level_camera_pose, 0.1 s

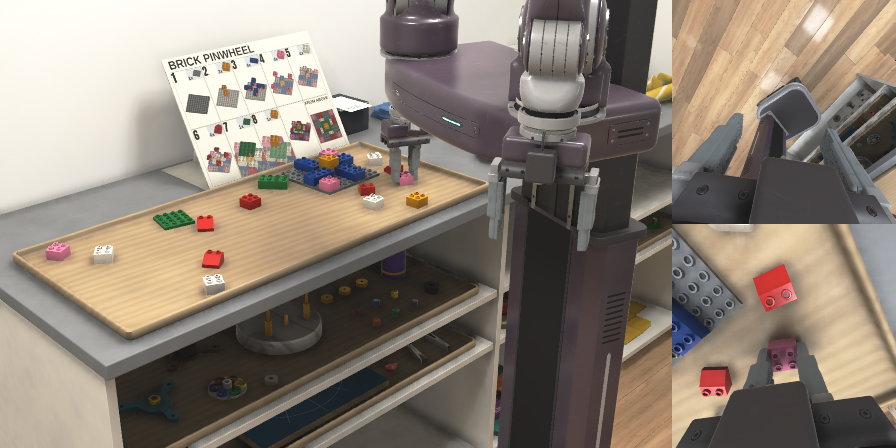R 141 715 1889, 0 100 1, 95 0 31, 30. L 240 462 1021, 0 100 -1, -94 0 34, 94. Base. Camera 742, 0 40 92, 100 1 0
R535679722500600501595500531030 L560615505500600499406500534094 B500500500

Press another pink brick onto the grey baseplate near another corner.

R535677722500600500595500531000
